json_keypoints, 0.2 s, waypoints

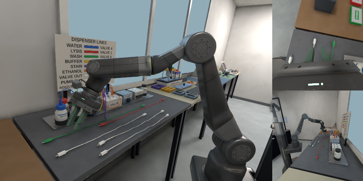R 692 168 101, 26 46 -85, 96 -23 17, 24. Base. Camera 370 615 410, 19 -94 -28, -97 -22 9
{"arm": {"points": [660.1, 111.9, 202.6, 671.0, 172.6, 97.4, 712.7, 162.5, 104.9]}, "base": [0.0, 0.0, 0.000]}

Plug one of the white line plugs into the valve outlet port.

{"arm": {"points": [657.9, 126.5, 175.8, 672.4, 199.2, 79.0, 713.0, 184.3, 83.6]}, "base": [0.0, -0.1, 0.000]}
